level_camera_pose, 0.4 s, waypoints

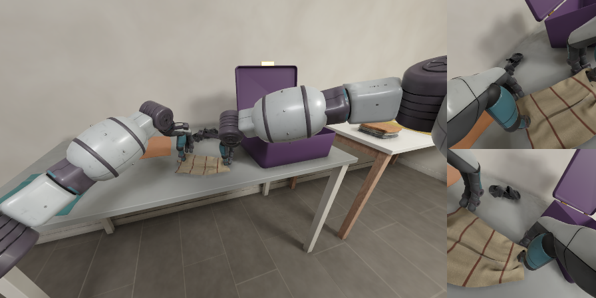R 12 392 620, -5 100 6, 18 -5 98, 0, tips 22 54 150, 30 71 154, 6 68 152. L -173 367 656, 5 100 5, -18 6 -98, 52, tips 21 -22 153, 30 -94 155, 6 -94 154. Base. Head -16 28. Camera 1210, 0 47 88, 100 0 0
R503598405495600506518495598000t500500500i500500500m500500500 L457592414505600505482506402052t500500500i500500500m500500500 B500500500 E500500

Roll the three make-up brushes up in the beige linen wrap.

R503599405494600504518497598000t502516493i500486494m500496498 L456591414504600503483503402084t500517500i500484500m500484500
